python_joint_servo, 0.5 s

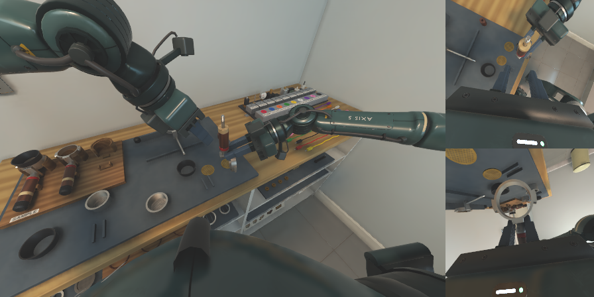R joints 91 60 -103 116 -33 36 108, 402 -70 152, -1 90 -43, -100 -1 0, 20. L joints 115 35 -88 123 -79 66 34, 368 0 253, 25 -43 -87, -85 -53 2, 39. Torso joints 384. Base. Camera 111 -12 455, 71 -10 -70, -14 -99 0
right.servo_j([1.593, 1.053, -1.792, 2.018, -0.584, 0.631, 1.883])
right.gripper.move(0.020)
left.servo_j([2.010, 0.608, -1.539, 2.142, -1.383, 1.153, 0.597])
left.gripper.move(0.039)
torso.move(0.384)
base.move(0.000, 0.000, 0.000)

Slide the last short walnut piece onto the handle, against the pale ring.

right.servo_j([1.595, 1.051, -1.792, 2.019, -0.584, 0.629, 1.886])
right.gripper.move(0.000)
left.servo_j([2.009, 0.613, -1.538, 2.146, -1.384, 1.152, 0.596])
base.move(0.001, -0.020, -0.165)
